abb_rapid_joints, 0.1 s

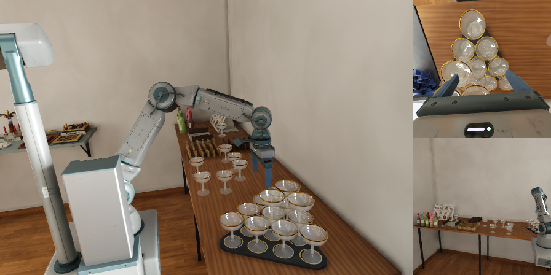R joints 64 32 -46 87 24 71 -24, 12 -535 263, 0 0 -100, 100 1 0, 110. Torso joints 510. Base. Camera -855 -195 729, 94 -15 -31, -18 -98 -6
MoveAbsJ [64.1,32.4,-46.1,86.9,24.2,71.0,-24.4], vmax, fine, tool0;
g_MoveTo 110.0;
Set_torso [510.2];
Set_base [0.0,0.0,0.0];

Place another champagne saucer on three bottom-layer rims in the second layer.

MoveAbsJ [57.7,31.4,-45.2,89.6,23.6,69.3,-19.1], vmax, fine, tool0;
Set_base [-0.1,0.0,0.0];
